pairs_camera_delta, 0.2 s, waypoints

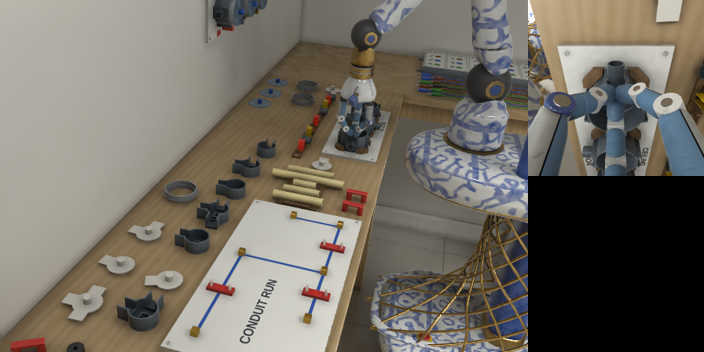R 235 -119 1442, -4 87 49, -68 -38 63, 0, tips 0 -8 146, 7 4 146, -7 4 146. Base. Camera 655, 5 -87 -49

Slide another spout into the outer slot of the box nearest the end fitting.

position x=+1 y=-4 z=-3 rotation rx=+0.0 ry=+0.1 rz=+0.0 grip=+29 thumb thumb_x=+0 thumb_y=-13 thumb_z=+1 index index_x=+13 index_y=+8 index_z=+1 middle middle_x=-12 middle_y=+7 middle_z=+0 | base forward=+0 left=+0 turn_left=+0.0
